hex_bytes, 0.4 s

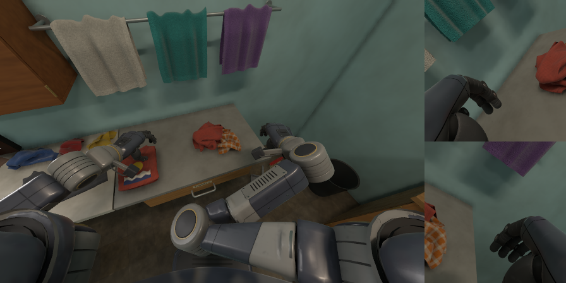R 200 424 331, 0 94 34, 0 -34 94, 47, tips 15 16 124, 21 78 125, 4 78 125, -13 78 122, -27 80 110. L -242 445 310, 9 94 33, -24 34 -91, 52, tips 15 -13 124, 23 -80 125, 6 -80 126, -10 -40 66, -22 -39 60. Base. Head 0 52. Camera 1407, 0 79 62, 100 0 0

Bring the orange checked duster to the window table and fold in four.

8028B88FD86485C61EA168068548008017DF8008007F38018007DE8008017EE8008087FC80080080080073F800800800800800800800800800800800800800800800800800800800800
